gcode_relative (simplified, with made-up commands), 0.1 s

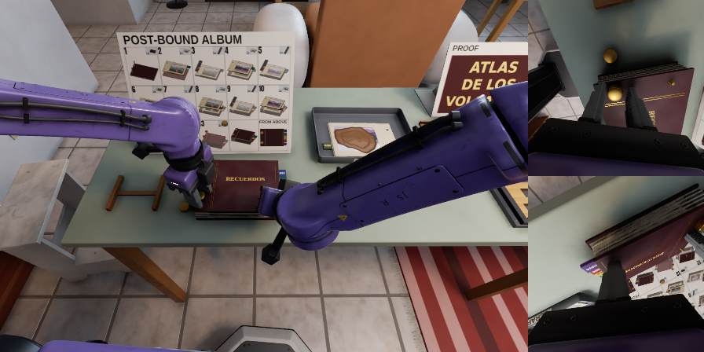R 422 10 63, 59 27 -76, -2 95 32, 0. L 421 169 61, 0 0 -100, 96 -29 0, 33. Base. Head 4 53. Camera 123 5 546, 60 4 -80, 7 -100 0

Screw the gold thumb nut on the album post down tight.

T1 G91 G1 X0.0 Y0.0 Z0.0 A0.0 B0.0 C0.0 S0.2
T2 G91 G1 X-0.3 Y-0.1 Z-0.1 A0.2 B-0.1 C11.6 S33.2
